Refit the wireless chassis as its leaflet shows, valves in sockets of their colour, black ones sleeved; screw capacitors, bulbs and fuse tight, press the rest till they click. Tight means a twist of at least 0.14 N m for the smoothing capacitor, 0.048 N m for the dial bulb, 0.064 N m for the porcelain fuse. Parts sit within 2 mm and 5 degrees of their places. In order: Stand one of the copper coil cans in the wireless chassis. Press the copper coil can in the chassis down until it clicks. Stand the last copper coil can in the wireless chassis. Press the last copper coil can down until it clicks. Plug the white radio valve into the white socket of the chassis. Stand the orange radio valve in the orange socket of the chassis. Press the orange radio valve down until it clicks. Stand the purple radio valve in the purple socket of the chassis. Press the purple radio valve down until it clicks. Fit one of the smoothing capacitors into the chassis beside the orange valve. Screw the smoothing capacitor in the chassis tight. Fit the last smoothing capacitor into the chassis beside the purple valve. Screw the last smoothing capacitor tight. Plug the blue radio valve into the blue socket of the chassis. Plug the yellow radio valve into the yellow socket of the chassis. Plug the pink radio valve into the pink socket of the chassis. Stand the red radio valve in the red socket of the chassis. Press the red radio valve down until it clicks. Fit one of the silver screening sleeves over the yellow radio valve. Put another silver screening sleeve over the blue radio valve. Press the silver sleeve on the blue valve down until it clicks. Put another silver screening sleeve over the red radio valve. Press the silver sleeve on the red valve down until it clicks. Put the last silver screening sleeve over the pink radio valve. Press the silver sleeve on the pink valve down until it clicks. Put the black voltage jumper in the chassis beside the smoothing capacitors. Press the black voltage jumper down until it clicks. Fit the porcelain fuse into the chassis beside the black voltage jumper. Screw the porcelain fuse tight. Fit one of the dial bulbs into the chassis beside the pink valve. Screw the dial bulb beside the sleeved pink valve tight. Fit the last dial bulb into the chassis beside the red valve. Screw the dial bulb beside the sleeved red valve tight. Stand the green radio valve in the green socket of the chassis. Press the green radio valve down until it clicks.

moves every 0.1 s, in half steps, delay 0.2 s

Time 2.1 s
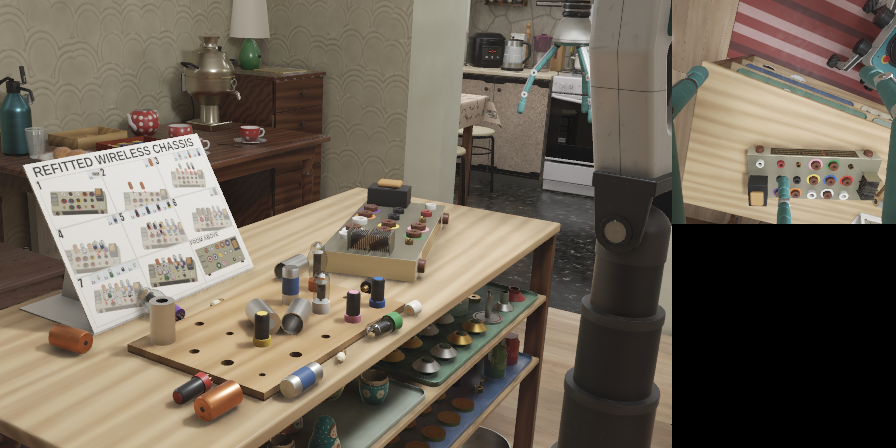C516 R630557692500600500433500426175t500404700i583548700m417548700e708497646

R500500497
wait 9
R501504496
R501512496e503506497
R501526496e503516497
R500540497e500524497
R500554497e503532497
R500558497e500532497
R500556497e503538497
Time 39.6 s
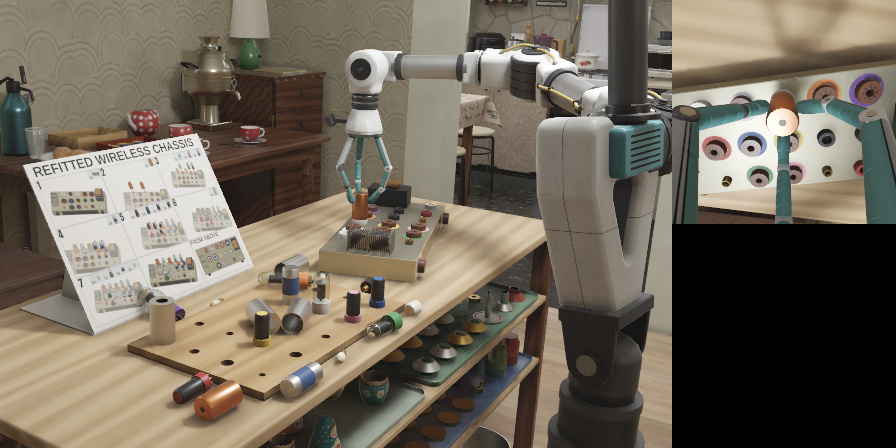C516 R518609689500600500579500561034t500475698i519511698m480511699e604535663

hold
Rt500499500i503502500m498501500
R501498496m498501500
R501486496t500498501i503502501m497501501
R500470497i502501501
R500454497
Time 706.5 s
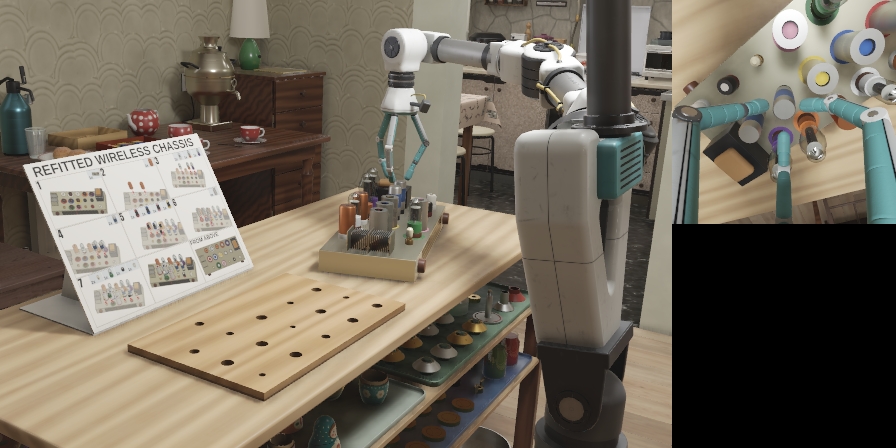C516 R538598699500600500401500486039t500474700i523513700m478513699e604532637

R501534494
R501528494
hold
R502508496
hold
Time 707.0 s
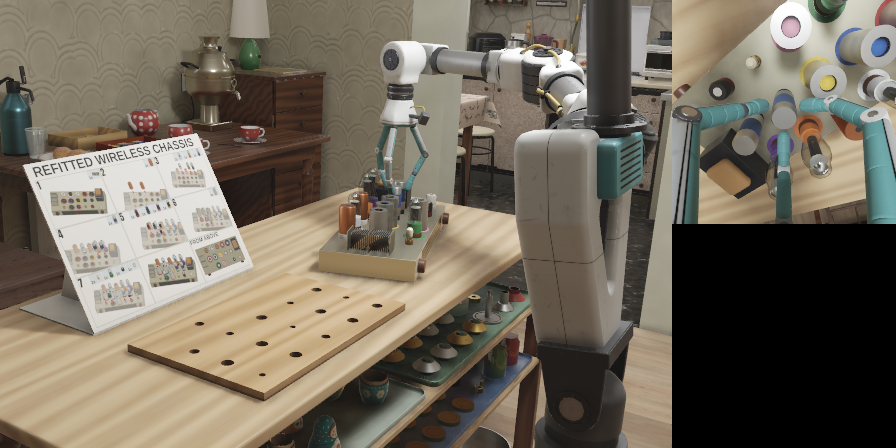C516 R538605699500600500401500486039t500474700i523513700m478513699e605535637

hold
Rt500505500i495497500m504498501
hold
Rt500505500i495497500m504498500
Rt500504499i495497498m505497498
Rt500511497i486492495m514492495
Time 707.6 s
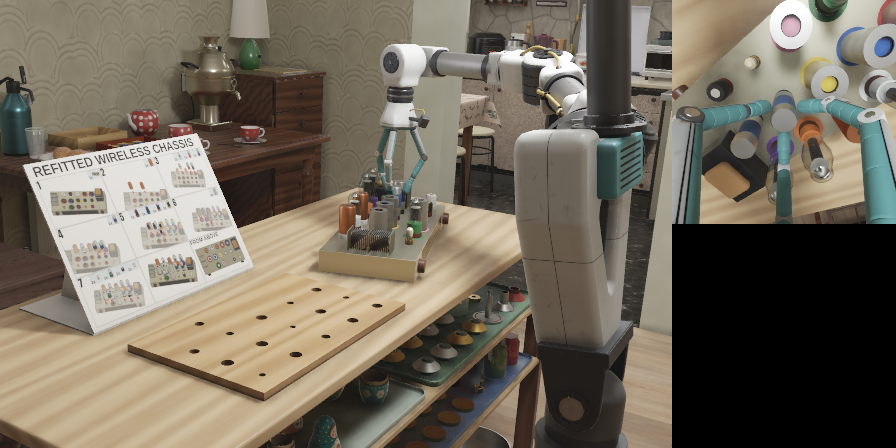C516 R538606699500600500401500486030t500479700i518511700m481511700e605535637

Rt500511497i486492495
R502500496
R502502496
Rt500514495i482489493m518489493
Rt500516494i480488492m520488492
R500502497500524500500i479488492
R500500497500568500500t500517494i478487491m522487491
R500500497500584500500t500519494i475485490m524485490
R501500494500566500500t500521492i470486487m525481488
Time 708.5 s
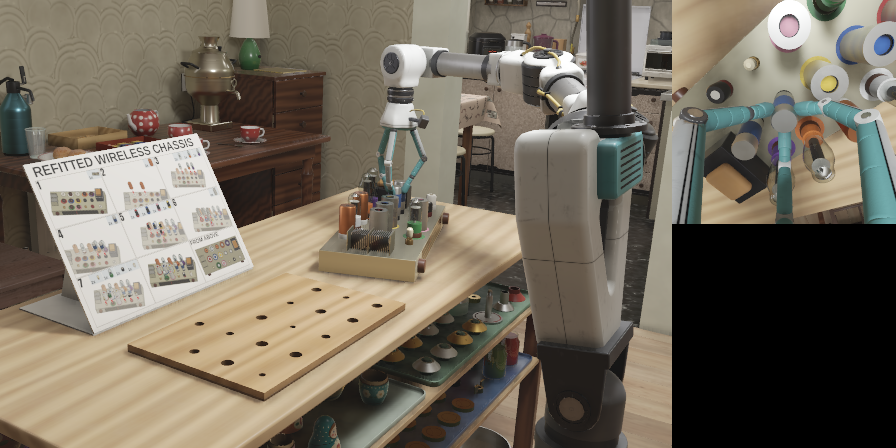C516 R538606699500600500400500498024t500482698i517508699m485511698e604535637

Rt500524491i464487485m525478487
Rt500526490i460489483m524474486
R499498493t500525491i460491484m522473487
Ri461493484m522472486
R499498496500496500500
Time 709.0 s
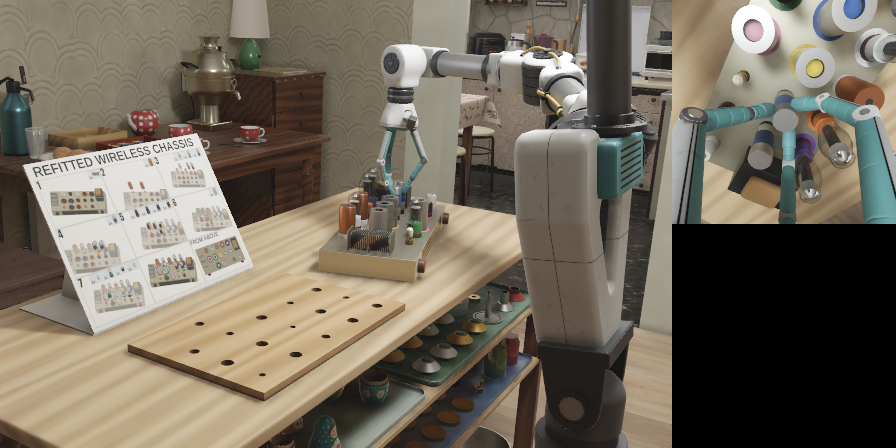C516 R538606699500600500403500526023t500483698i519504699m488513698e605535637

R499498496500470500500t500524491i462495485m522471486
R499498496500446500500t500518494i474491490m520483491
R499500496500448500500t500506498i490498497m506493497
Rt500499500i501499500m502502500
Rt500499500i503498500m502503500
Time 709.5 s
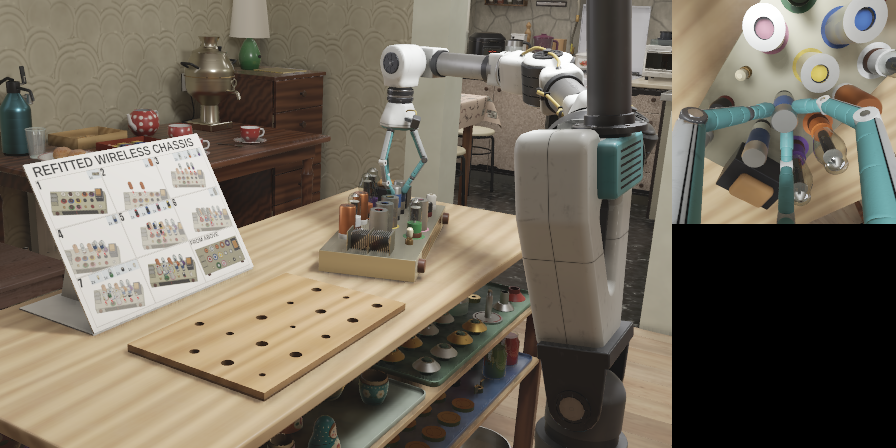C516 R538606699500600500400500505024t500482698i517507699m485511699e604535637

Rt500499500i503499500m502503500
Rt500499500i503500500m499501500
R502500496t500496500i504503500m495502500
Rt500494500i503505500m493500500
Ri502505500
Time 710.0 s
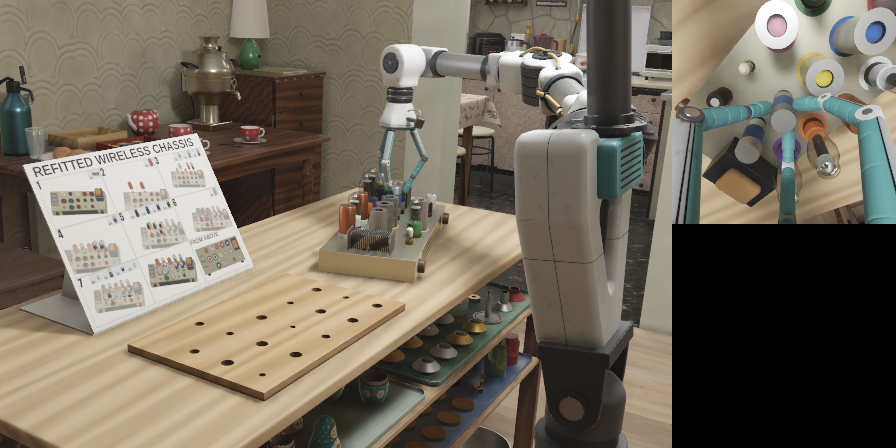C516 R538606699500600500400500500031t500478699i522507699m484515699e604535637

Rt500498501i500504501m496498501
R502496496
R502478496i500502500
R502454496
R502418496
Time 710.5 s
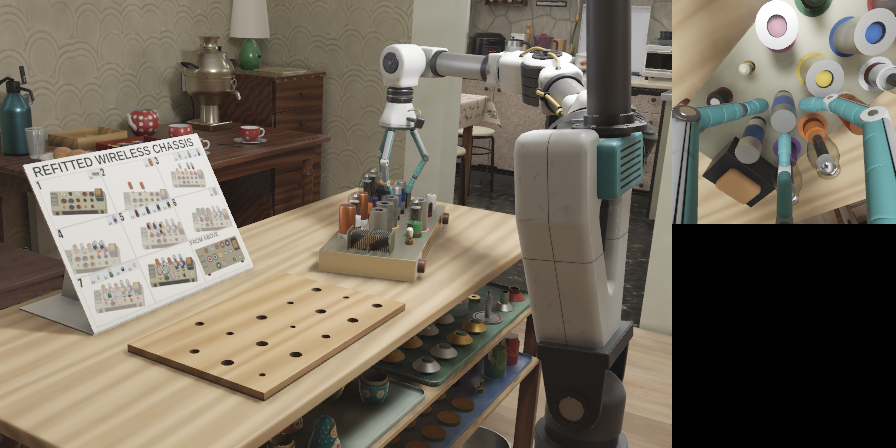C516 R538605699500600500400500500040t500473700i523513700m477514700e604535637

R502390496e473452488
R501374494
R501376494
R501396494
R502422496
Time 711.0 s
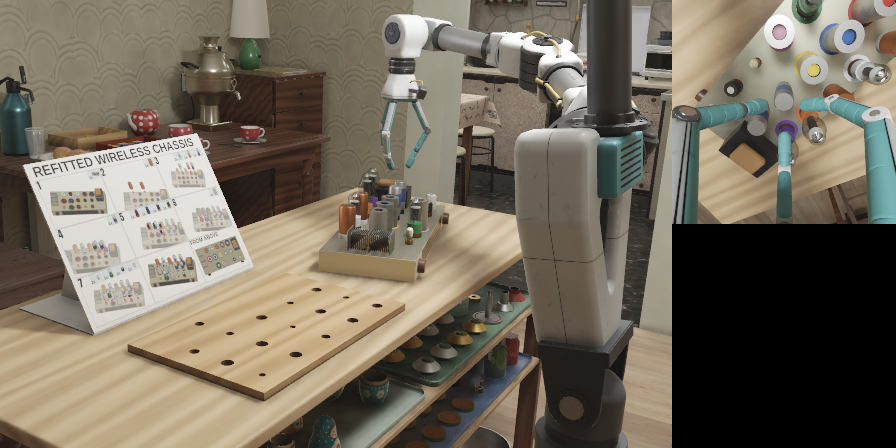C516 R538585699500600500400500500040t500473700i523513699m477514700e601526636

R502454496
R502476496
hold
hold
R501500494
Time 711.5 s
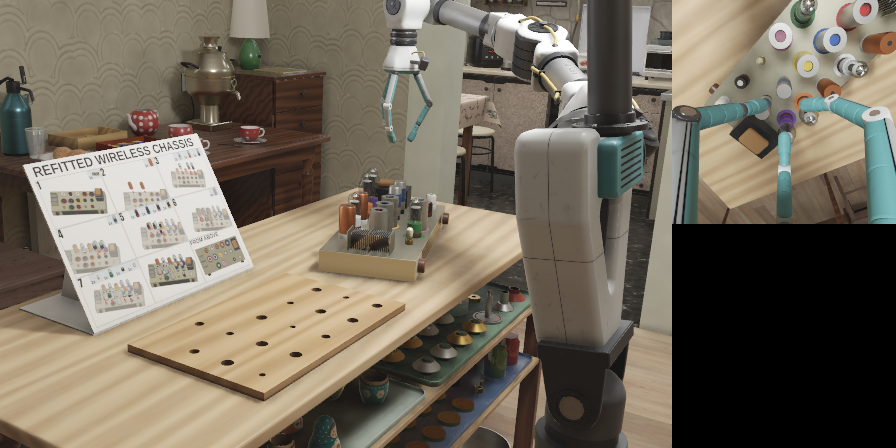C516 R538574699500600500400500500040t500473700i523513699m477514700e598522634

hold
hold
hold
hold
hold
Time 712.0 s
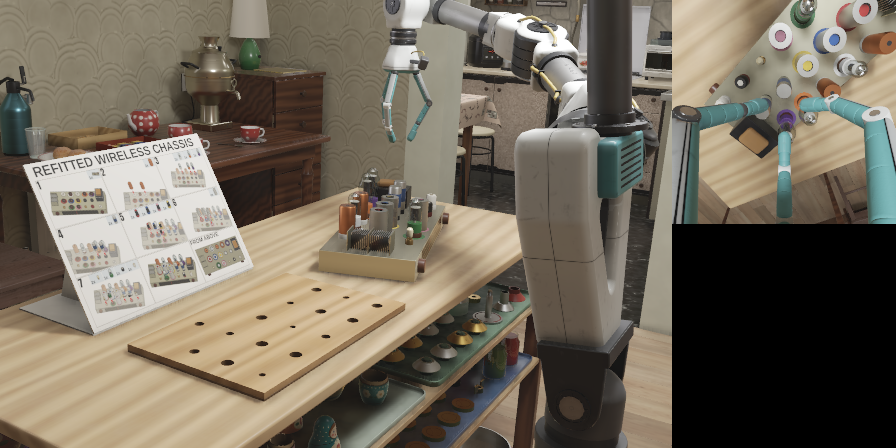C516 R538574699500600500400500500040t500473700i523513699m478514700e598522634

hold
hold
hold
hold
hold
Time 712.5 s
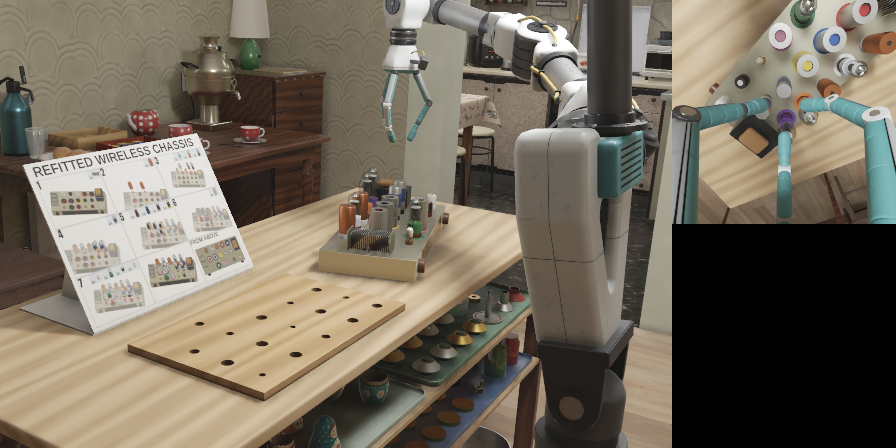C516 R538574699500600500400500500040t500473700i523513699m477514700e598522634

done
